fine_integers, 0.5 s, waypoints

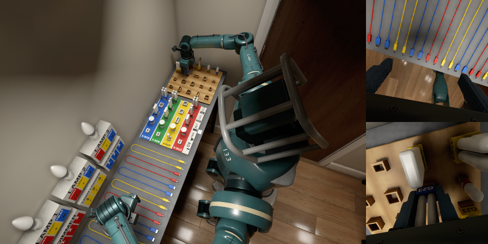R 425 -550 51, -1 1 -100, -11 -99 -1, 31. L 394 314 234, 0 0 -100, 0 -100 0, 110. Base. Camera 169 322 1045, 16 -46 -87, -96 -27 -4
42459,-54980,5087,-31293,1790,139,3069,39416,31366,23371,-31416,-1,-3,11000,0,0,0

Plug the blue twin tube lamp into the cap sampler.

42799,-53937,11434,-31304,1761,138,1,39415,31364,23371,-31416,0,-3,11000,-6,11,2
